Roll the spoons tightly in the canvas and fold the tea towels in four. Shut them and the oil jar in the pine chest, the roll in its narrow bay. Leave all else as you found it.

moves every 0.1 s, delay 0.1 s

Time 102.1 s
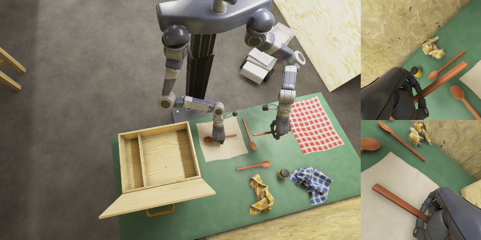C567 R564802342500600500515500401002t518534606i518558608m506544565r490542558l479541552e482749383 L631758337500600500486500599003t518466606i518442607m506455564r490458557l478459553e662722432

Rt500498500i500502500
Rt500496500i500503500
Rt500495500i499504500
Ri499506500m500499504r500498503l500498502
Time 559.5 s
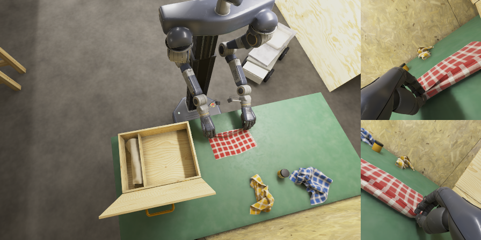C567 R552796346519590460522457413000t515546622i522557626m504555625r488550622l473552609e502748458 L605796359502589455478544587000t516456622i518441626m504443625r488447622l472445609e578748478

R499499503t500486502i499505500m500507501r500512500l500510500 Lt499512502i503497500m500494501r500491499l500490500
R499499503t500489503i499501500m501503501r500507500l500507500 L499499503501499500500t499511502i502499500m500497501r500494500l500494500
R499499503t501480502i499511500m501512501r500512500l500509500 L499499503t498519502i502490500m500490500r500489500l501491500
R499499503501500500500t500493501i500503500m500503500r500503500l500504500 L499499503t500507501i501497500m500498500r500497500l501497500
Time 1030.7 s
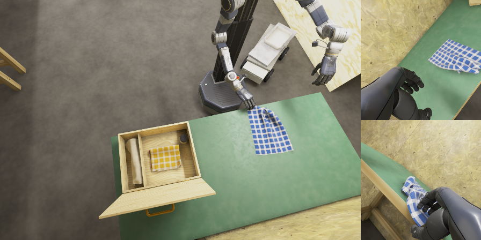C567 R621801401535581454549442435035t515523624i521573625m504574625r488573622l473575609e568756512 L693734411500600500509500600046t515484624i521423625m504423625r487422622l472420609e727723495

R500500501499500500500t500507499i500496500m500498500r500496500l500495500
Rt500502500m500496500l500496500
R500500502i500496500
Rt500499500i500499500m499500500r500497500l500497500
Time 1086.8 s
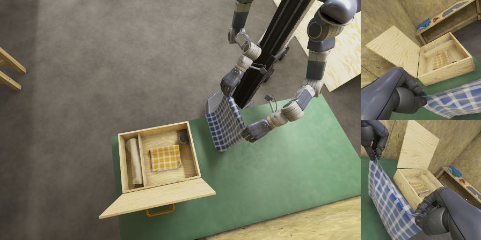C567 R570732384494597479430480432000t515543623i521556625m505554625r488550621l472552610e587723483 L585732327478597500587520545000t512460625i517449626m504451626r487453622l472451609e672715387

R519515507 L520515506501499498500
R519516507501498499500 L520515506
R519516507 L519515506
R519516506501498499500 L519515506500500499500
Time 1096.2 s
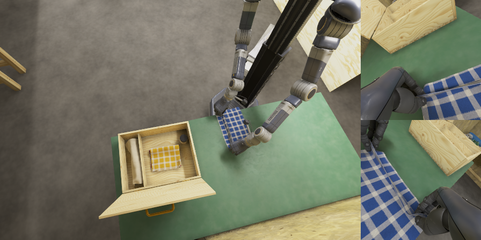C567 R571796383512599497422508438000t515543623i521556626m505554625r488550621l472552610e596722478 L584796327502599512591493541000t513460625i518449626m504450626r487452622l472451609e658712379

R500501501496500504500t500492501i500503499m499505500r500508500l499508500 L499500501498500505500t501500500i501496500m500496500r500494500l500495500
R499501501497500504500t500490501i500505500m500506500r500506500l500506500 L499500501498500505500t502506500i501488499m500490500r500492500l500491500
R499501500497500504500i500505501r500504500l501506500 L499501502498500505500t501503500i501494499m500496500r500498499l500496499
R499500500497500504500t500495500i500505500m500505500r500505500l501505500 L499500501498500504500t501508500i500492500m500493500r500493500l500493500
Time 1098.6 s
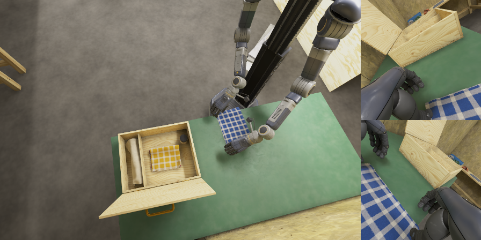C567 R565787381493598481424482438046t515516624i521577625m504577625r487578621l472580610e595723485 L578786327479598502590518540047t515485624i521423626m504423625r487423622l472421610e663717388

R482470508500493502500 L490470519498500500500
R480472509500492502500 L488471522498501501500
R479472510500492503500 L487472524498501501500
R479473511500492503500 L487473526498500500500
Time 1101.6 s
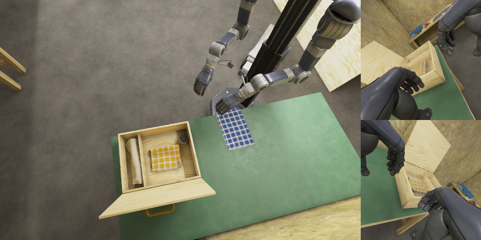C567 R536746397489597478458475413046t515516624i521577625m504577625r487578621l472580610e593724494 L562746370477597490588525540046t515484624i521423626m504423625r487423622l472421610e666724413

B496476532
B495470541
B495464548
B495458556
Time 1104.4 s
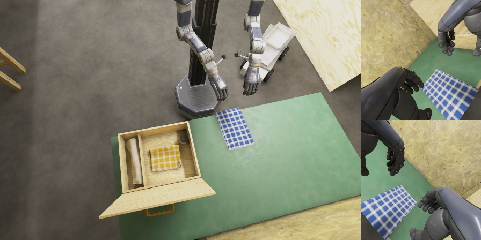C567 R560746391513597479552475419046t515516624i521577625m504577625r487578621l472580610e507724490 L596746399497597475512525596046t515484624i521423626m504423625r487423622l472421610e614724511

hold
R499501501 L499501501
R500507501e501507499 L500507501e501507499
R500514501e501515499 L500514501e501515499
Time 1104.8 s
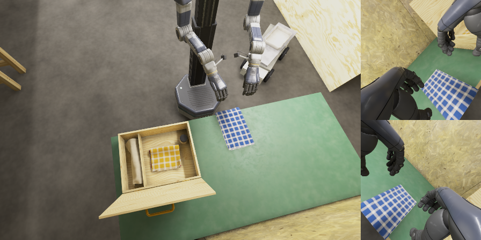C567 R560748391513597479552475419046t515516624i521577625m504577625r487578621l472580610e507725490 L596747399497597475512525596046t515484624i521423626m504423625r487423622l472421610e614725511

R500520501e500520499 L500520501e500520499
R500524501e500521500 L500524501e499521501
R500525501e500521501 L500525501e500521501
R500521501e500521500 L499521501e501520500
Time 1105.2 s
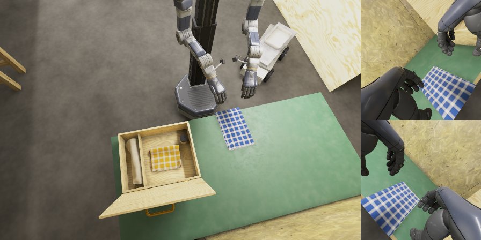C567 R560758391513597479552475418046t515516624i521577625m504577625r487578621l472580610e507734490 L596758399497597476512525596046t515484624i521423626m504423625r487423622l472421610e613734511

R500518501e500520499 L500519501e501520499
R499519501e501520500 L500518501e501520499
R499519501e501520500 L500519501e501520499
R500520501e500520499 L500520501e501520499
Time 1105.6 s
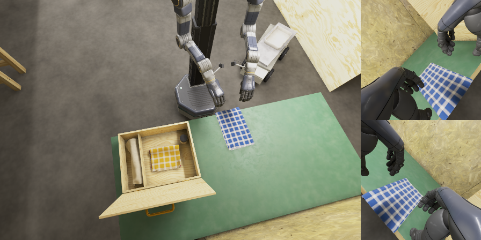C567 R560767391513597479553475419046t515516624i521577625m504577625r487578621l472580610e507743490 L596767399497597475512525596046t515484624i521423626m504423625r487423622l472421610e613743511

R500518501e500520499 L500519501e501520499
R500519501e501520499 L500518501e501520499
R499518501e501520499 L500518501e501520499
R499517501e501520499 L500517501e501520499
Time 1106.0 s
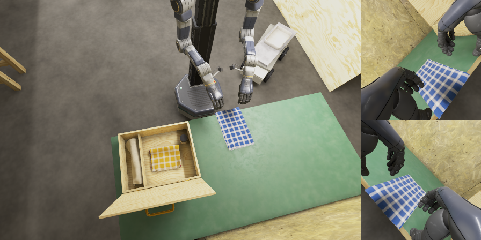C567 R560774391513597479552475419046t515516624i521577625m504577625r487578621l472580610e507750490 L596774399497597476512525596046t515484624i521423626m504423625r487423622l472421610e613749511

R500512501e502519498 L499512501e502519497
R500505501 L499505501e502511498
hold
hold
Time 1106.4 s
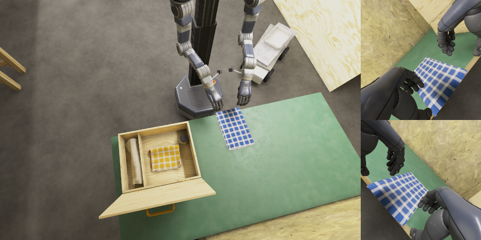C567 R560778391513597479552475419046t515516624i521577625m504577625r487578621l472580610e507757490 L596778399497597475512525596046t515484624i521423626m504423625r487423622l472421610e614757511

hold
hold
R501503502499500499500 L500503502499500500500
R501507502497499498500 L501507503497500500500
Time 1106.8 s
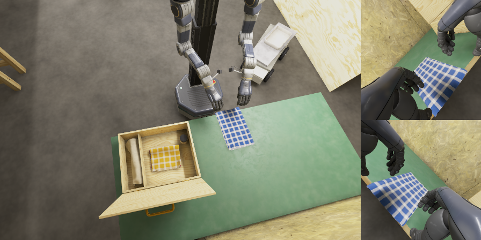C567 R560779391513597479552475419046t515516624i521577625m504577625r487578621l472580610e507757490 L596779399497597475512525596046t515484624i521423626m504423625r487423622l472421610e614757511

R502511503496498497500 L502510503495500501500
R502513504495498496500 L501513504493500501500
R503514504494498496500 L501515504493500501500
R503515504494498496500 L502515504493499501500
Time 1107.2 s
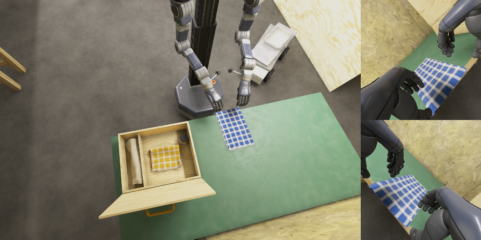C567 R561783392519595473553467422046t515516624i521577625m504577625r487578621l472580610e504757493 L597784400496595468512533594046t515484624i521423626m504423625r487423622l472421610e608757516

R503515504494497496500 L502514504493500501500
R503515503494497496500 L501514503493500501500
R503514502494497496500 L501514502493500501500
R503513501494498495500 L501514501493500501500
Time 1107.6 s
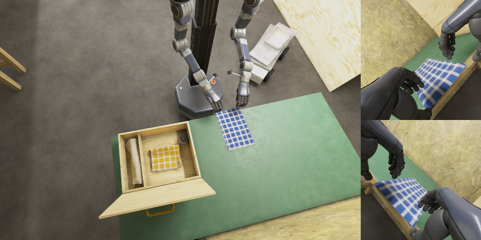C567 R563790393525590466554457427046t515516624i521577625m504577625r487578621l472580610e500757497 L597790401495591458511542590046t515484624i521423626m504423625r487423622l472421610e602756522

R503513500494499495500 L501513499492500501500
R502513498494500496500 L502513498492500501500
R501512496495500496500 L501512496493501501500
R501511494495500496500 L502511495493500500500
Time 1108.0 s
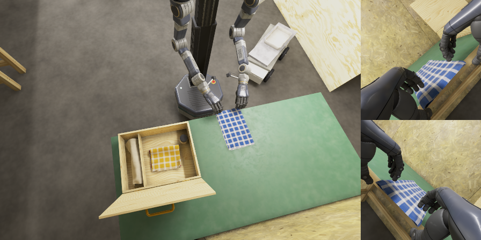C567 R564796391532585458551447432046t515516624i521577625m504577625r487578621l472580610e499757498 L598796399493585447511553584046t515484624i521423626m504423625r487423622l472421610e601756524

R501509495495500497500 L503509496494500500500
R501507497496500498500 L503507497496500500500
R501503499498500498500 L501503498497500500500
R500500500499500499500 L500501500
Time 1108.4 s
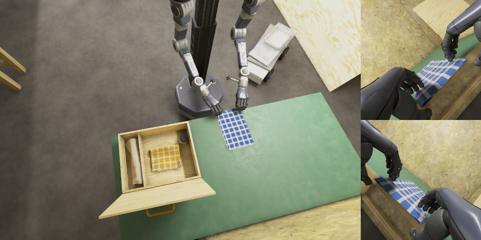C567 R564800389535581454549442435046t515516624i521577625m504577625r487578621l472580610e500757497 L599799397493581442510558581046t515484624i521423626m504423625r487423622l472421610e602756523

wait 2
Rt500502500i500498500m500498500r500498500l500499500 Lt500498500i500502500m500502500r500502500l500501500
R500500500t500505500m500499500l500498500 Lt500495499i500503499l500502500
R501500500t500502500i500499500l500500499 L499500500t500498500i500503500l500500499
R501500500t500503500i500499500r500498500l500497500 Lt500497500i500502500r500502500l500503500
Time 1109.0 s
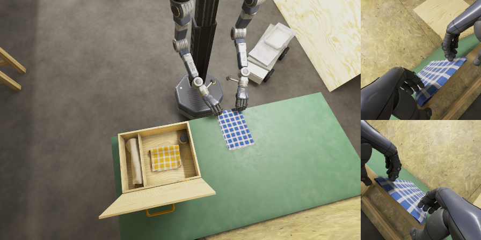C567 R564800389536581453549441435043t515518624i521576625m504576625r487577621l472579610e501757497 L599799397493581442510559580043t515482624i521425625m504424625r487424622l472422610e603756523

R501501500t501508499i500495500m500497500r500496500l500496500 L499501500t501492499i500505499m500503499r500503500l500504500
Rt500502500i500496500m500496500 L500501499t500501500i500501500m500501500
R500501500t500505500m500498500r500496500l500496500 Lt500495499i500504499m500503499r500504500l500503500
Rt499498501i500499500m500499500r500499500l500499500 L500500500t499501501i500500501m500501501l500501500
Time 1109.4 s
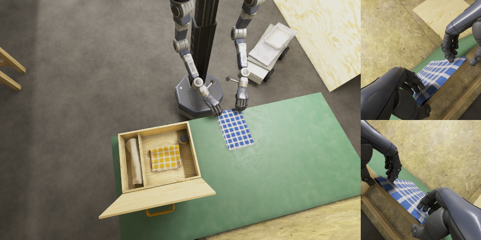C567 R565800389536581453549441436034t516524624i521572625m504574625r488573621l472575609e501757496 L599800397493581442510559580034t516477624i521429625m504427625r487427622l472425609e603757522

R501500500t500501500i500498500r500497500l500497500 L499500500500499501500t500498500i500501500m500501500r500503500l500503500
R501500500t500507498i500495499m500497499 L499500499t500492499i500504500m500502500
R501501500t500502500i500497500m500496500 L499500499500500500500t500501500i500501500m500501500
R500500500t500499500i500501500m500501500l500499500 L500500500t500493499i500504500m500503500r500504500l500504500
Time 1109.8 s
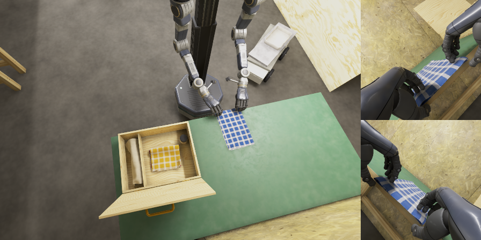C567 R565800388536581453549441435028t515527623i521569625m504572624r488570621l472572609e502757496 L599800396493581442509559580029t515473624i521431625m504429625r487431622l472429609e604757521

Rt500505499i500497499m500499500 Lt501487497i500507498m500505499r500505500l500504500
Rt500499500i500501500m500501500 Lt502480494i499510497m500506498l500504500
Rt500507499i500496500m500497500 Lt501486496m500505499r500503500l500503500
Rt501512497i500494499m500496499 Lt500498500i500502500r500503500l500503500
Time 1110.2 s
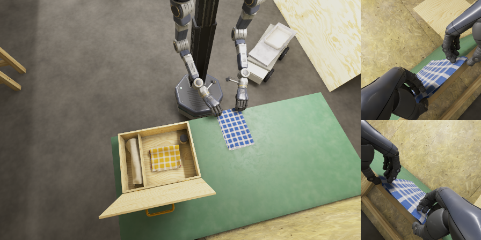C567 R565801388536581453549441435025t515529623i521567624m504571625r488569621l472571609e502757496 L599801396493581442509559580012t516462621i521438623m504433624r487435622l472432609e604757521

Rt502517495i500490498m500495499 Lt499508503i500498502m500500501l500503500
R500501501t500493502i500503501m500499501 Lt499509504m500500501r500503500l500503500
R500502501 L500500501t499507502i500498501l500503500
R500502501i500508502 Lt500504501r500502500
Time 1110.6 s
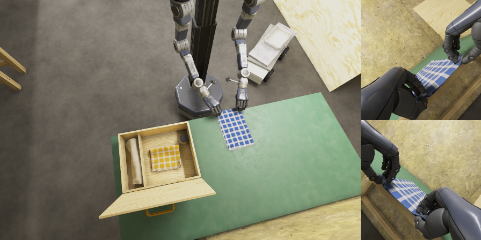C567 R565801388536581453549441436009t516540621i521562624m504567624r488569621l472571609e502757496 L599801396493581442509559580012t516463622i520438624m504435625r487438622l472436609e604757521

R500502500t499494501i500505501 Lt500502501m500501500r500502500l501502500
R500502500 L500501500t500502501
Ri500501500 Lt500506501i500496501m500498500r500496500l500496500
R500502501i500499500 Lt500507501i501493501m500496500r500493499l500490500
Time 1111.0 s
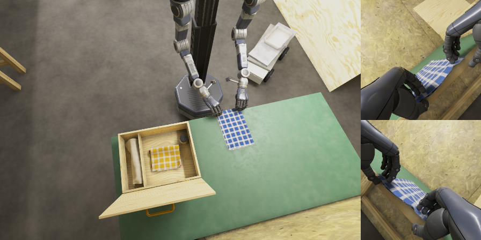C567 R565801388536581453549441436029t515526624i521570626m504569625r488569621l472571609e502757495 L599801396493581442509559580016t515468624i521438624m504436625r487441622l473439609e604757521

R500500500500500500500i500498500 Li501493501r500492500l500493500
L500499500r500494500l500495500
Li500499500
R500500501i500499499 Li500501500
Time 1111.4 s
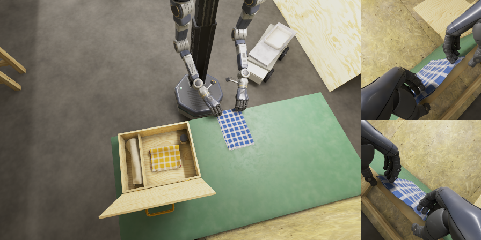C567 R565801388536581453549441436028t515525624i521569626m504568625r488569621l472571609e502757495 L599801396493581442509559580028t515474625i521431626m504432625r487432622l472430609e604757521

hold
Rm501500500
hold
Rt500502500m500499500r500495500l500495500 Lt500497499i500502499r500505500l500505500
R500500501499500499500t501508498i500497499m500497499r500494500l500494500 L499500501499500500500t500493498i499504499m500501500r500506500
Rt500501500i500499500m500499500r500497500l500497500 L499500502498500500500t500498500i500501500m500499500r500504500l500503500
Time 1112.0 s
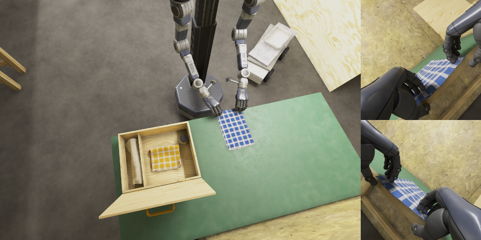C567 R565801388536581453549441436027t515526624i521568625m504568625r488567621l472569609e502757495 L599801396493581441509559580026t515473624i521433625m504432625r487433622l472432610e604757521

R500500501498500499500t500505499i500498500m500498499r500498500l500498500 L500500502497500500500t500493499i500503500m500501500r500502500l500502500
R500500502498500499500t499498501i500501501m500499500r500501500l500501500 L500499501497500500500t500503501i500499501r501500500l500500499
R500500502498500499500t499500500r500498500l500499500 L499499501497500500500t500496499i500502500m500502500r500502500l500502500
R500500501498500499500t500506499i500497500m500498500l500498500 Lt500502501r500499500l500499500
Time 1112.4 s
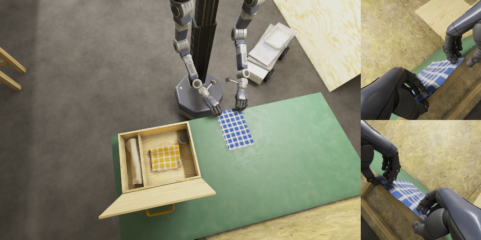C567 R565801388537578450548438438023t515529624i521568625m504568625r488564621l472566609e502757496 L598801396493578438509562578021t515470624i521434626m504433625r488437622l472435609e603757522

R500499501498500498500t500501500i500496500m500496500r500499500l500499500 L500500501498500501500t500498500i500502499r500502500l500502500
Rt501504499i500497499m500499499r500499500l500498500 L500499501497500501500t501491497i500506498m500502499r500502500
R500500502498500499500t500498501i500499500m500499500l501500500 L500499501497500500500t502482494i499510497m500505498r500503500l500503500
R500500502498500499500t500499500i500499500r500497500l500497500 L499500501498500500500t502482494i499510498
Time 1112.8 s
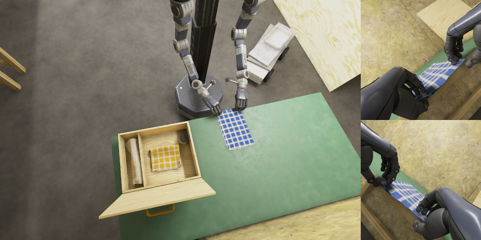C567 R566801388539576448546435439017t515533623i521564625m504566625r488563621l472564609e501757496 L598801396492576435509565575008t516461621i521441624m504435624r487439622l472437609e603757522

R500499501498500498500t500505499i500496499m500498500 L499500501498500500500t501489496
R500499501t500501500i500496500m500496500r500499500l500499500 L500500501498500500500t500492497m500502500r500501500l500501500
Rt500504499i500498499m500499499r500499500l500499500 Li500507498m501503500r500502500l500502500
Rt500497501i500501500m500499500r500501500l500501500 L500500501t501492497
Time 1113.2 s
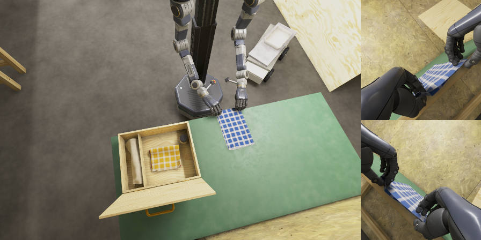C567 R566801388540575447545433440013t515534623i521562625m504563625r488560621l472562609e501757496 L598801396492574433509567574002t516456620i520441624m504438624r487440622l472438609e603757522

Rt500501500i500499500r500497500l500497500 Lr500502500l501502500
Rt501509498i500495499m500497500 Lt500495499m500502500r500502500
Rt502517494i499490497m500495498r500498500l500498500 Lt500497500i500505499
Rt502517494i499490497m500494498r500499500l500499500 Lt499499500i500504499m500501500l500501500
Rt501511496r500499500l500499500 Lr500501500l500502500
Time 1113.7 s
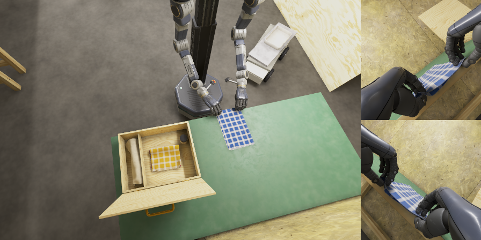C567 R566800388540575447545433441004t516541622i521560624m504562625r488558621l472560609e501757496 L598801396492574433509567574001t517456621i521441625m504439624r487443622l473440609e603757522

Rt501506498i500494499m500497500 Lt499501500i500503499r500502500
Rt500504499m500498500r500498500l500499500 Lt499503501i500502500m500501500
R500501501500500500500t500501500i500496499l500498500 Lt499500500i500503499r500501500
R500500500499500500500t500499500i500497499r500498500 L500499500499500500500t500497499i500504499m500502500
R500500500499500499500t500505498i500494498m500497499 L500499499t501490497i500507498m500503499
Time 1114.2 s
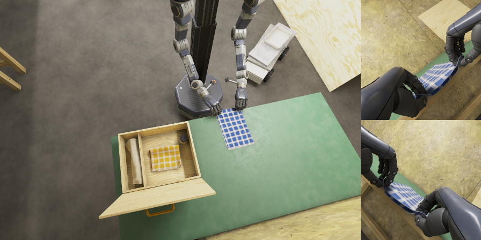C567 R566800388541574447545433441001t516543622i521558625m504560624r488556621l472558609e501757496 L598801396492574433509567574004t516459622i521442625m504439625r487445622l473442609e603757522

R500499500499501499500t501512495i500491497m500495499 L500498499t501487495i500509497m500504499
Lt501486495
R501499500t501512495i499491497 L500499500499500500500i499509497m500504499r500501500l500501500
Rr500499500l500499500 Lt501488495
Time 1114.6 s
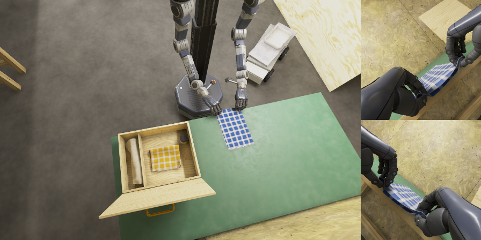C567 R566800388541573445544432441000t516543622i521558625m504559624r488555621l472557609e501757496 L598800395492574433509568573000t516457622i521443625m504441624r487445622l473442609e603757522

Lt500490496i499509497l500502500
Rt501511496 Lt500492497i500508498m500502499r500501500
Rt501509497i500492498l500499500 Lt500495498i500506498
Rt501511496i500491497 Lt500494498i500507498r500501500
Rt501513495i500490497m500495499r500499500 Lt501486495i499510497m500504499
Rt501514494i499489496m500495498l500499500 Lt501485493i499511496
Lm500504499r500501500l500501500
Rm501494498r500499500l500499500 Lt501484493i499512495m500505498
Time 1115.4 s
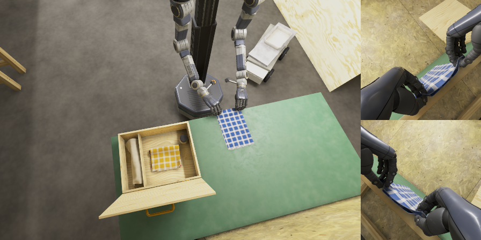C567 R566800388541573445544432441000t516543622i520557625m504558625r488553621l472555609e502757496 L598800395492573432509568572000t516458623i521443625m504443625r487447622l473445609e603757521

Rm501495498 Li499512496
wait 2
R500496502502499501500 L498495502503501500500t501483493r500501500
R500490503503500502500 L499490502505501500500l500501500
R500488503504500503500m500495498 L499487502505501500500
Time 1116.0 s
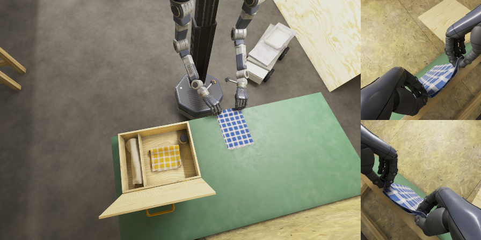C567 R566798388540575447545434440000t516543622i520557625m504557625r488552621l472555609e501757497 L598798396491576435509566575000t516457623i521443626m504444624r487448622l472446609e603757522

R500488503504501503500 L500487502504500499500
R500487502503501502500t501515494 L499487502504500499500i499513495
R500487502503501502500 L500487502504500500500
R500487501504500502500i500488496 L500487501505500500500
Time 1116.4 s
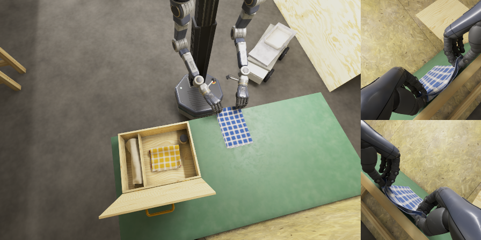C567 R566794389537579451547438437000t516543622i520558625m504557625r488552621l472555609e500757497 L597793396492579439510561578000t516457623i521443626m504444624r487448622l472446609e603756523

R501486500504501503500m500495498l500499500 L500487499505500500500
R501485499504501503500r500499500 L500486499505500500500
R500484498505502503500 L500485499506500500500
R500481497507502504500 L501481497508499499500
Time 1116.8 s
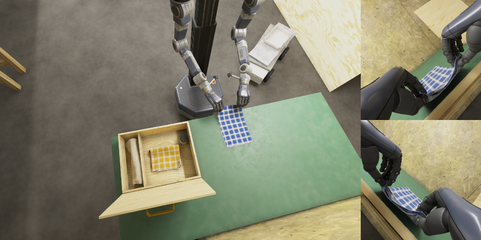C567 R566788389533583455549444433000t516543623i521557626m504556625r488552621l472554609e500757497 L597788396492583445511555583000t516457623i521443626m504444624r487448622l472446609e603756522

R501477496508502504500m501495498 L502476495509498499500
R501474494508503504500 L503474494509498500500
R501473493507503503500 L503473494508499501500
R502472493506502502500 L503472494506499502500
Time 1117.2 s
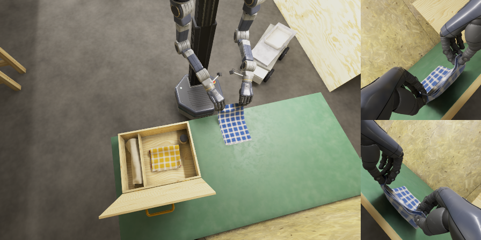C567 R567777386526590465549456424000t516543623i521557626m504556625r488552621l472554609e506757491 L599776393493590458509543590000t516457623i521443626m504444624r487448622l472446609e609757514

R501471493505502501500 L502471493505499502500
R501470492505502500500 L502470492505499502500
R501470492505502500500t501516493 L503470492505499502500
R502469491505502500500 L503470492504499502500
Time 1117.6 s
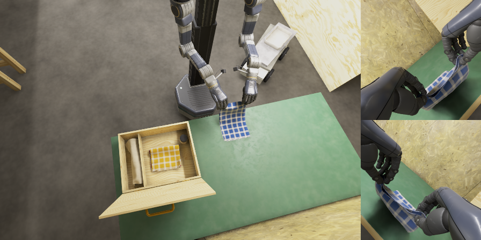C567 R567766383524592471547462420000t516543623i521557625m504556625r488552621l472554609e511756486 L600766390491593464506537593000t516457623i521443626m504444624r487448622l472446609e614756507

R502470491505501501500 L502470491504499502500
R502470492504501501500 L503470491504499501500
R502470492504501501500e522489477 L503470491504500501500
R502470491504501501500e523487476 L503471491504501501500
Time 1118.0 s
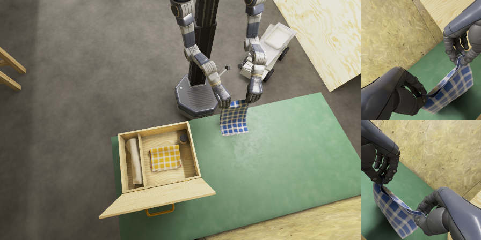C567 R568751379523595477545469416000t516543623i521557625m504556625r488552621l472554609e522752473 L601751386489595470504530595000t516457623i521443626m504444624r487448622l472446609e622751491

R502471491504500501500 L502471491504501501500
R502471491503500500500 L502471490503500501500
R502470491503500500500 L503470490503500501500
R502470491503501501500 L503471491504501500500
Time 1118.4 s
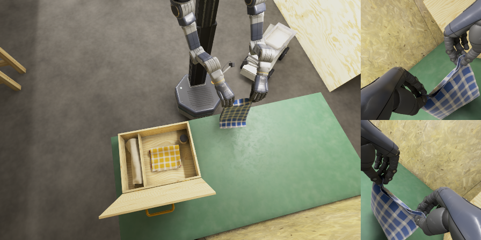C567 R570740375522596482545473415000t516543623i521557625m504556625r488552621l472554609e528747465 L602740382487596475504526596000t516457623i521443626m504444624r487448622l472446609e626746481

R501472491503501501500 L502472491503501500500
R501477493503500501500 L502477493502500501500
R501484496 L501484495502500501500
R500492499 L500491498
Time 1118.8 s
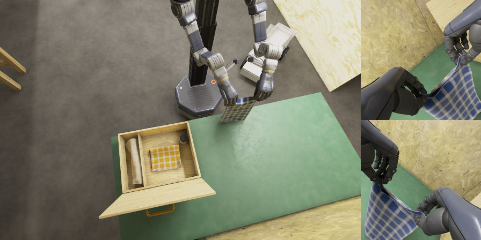C567 R570730371521597486545478414000t516543623i521557625m504556625r488552621l472554609e534740455 L603730378486597479505522598000t516457623i521443626m504444624r487448622l472446609e629738470

R499497501
hold
hold
hold
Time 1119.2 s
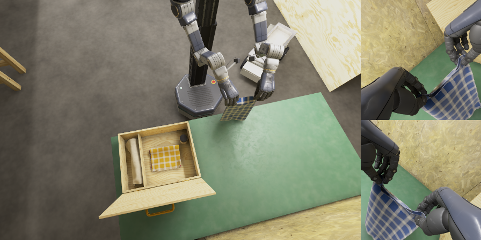C567 R570729371521597486545478414000t516543623i521557625m504556625r488552621l472554609e535738454 L603729378486597480505521598000t516457623i521443626m504444624r487448622l472446609e630737468

hold
hold
hold
hold
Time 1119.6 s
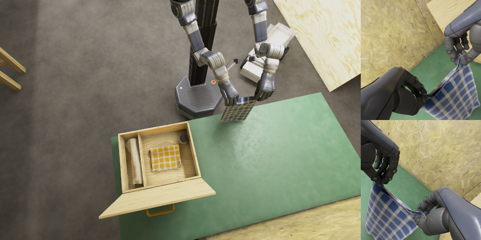C567 R571729371521597486545478414000t516543623i521557625m504556625r488552621l472554609e535738454 L603729377486597480505521598000t516457623i521443626m504444624r487448622l472446609e630737468

hold
hold
hold
hold
